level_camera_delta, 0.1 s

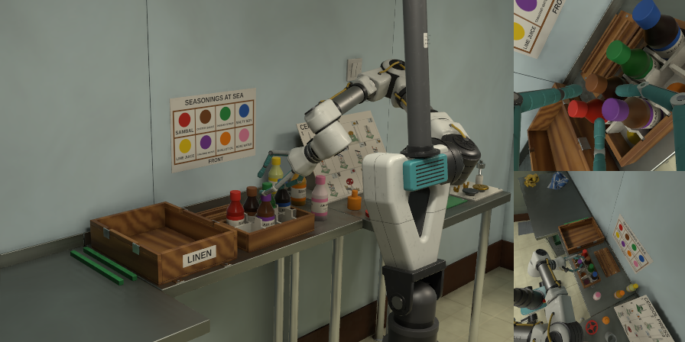R 30 563 1870, -60 59 53, 45 81 -39, 49, tips 0 -32 199, 27 16 199, -26 15 199. Base. Camera 1555, 0 27 96, 100 -1 0

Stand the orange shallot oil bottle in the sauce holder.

R511484535500501500504t500498501i503501501m497501501
